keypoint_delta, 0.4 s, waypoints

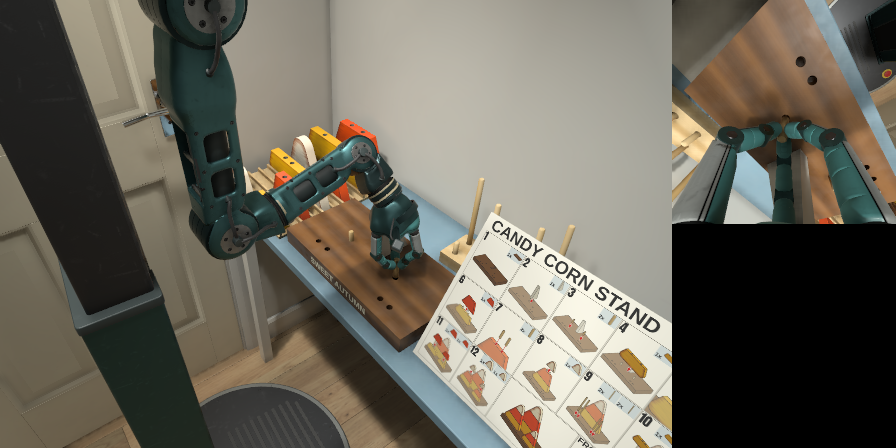R 108 693 732, 9 100 -1, -86 9 51, 5, tips 0 -12 151, 8 5 151, -10 6 151. Base. Camera 780, -1 63 78, 100 2 0

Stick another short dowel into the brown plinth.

R498512499514499493486502509t500524485i472484477m529481475 B500500500
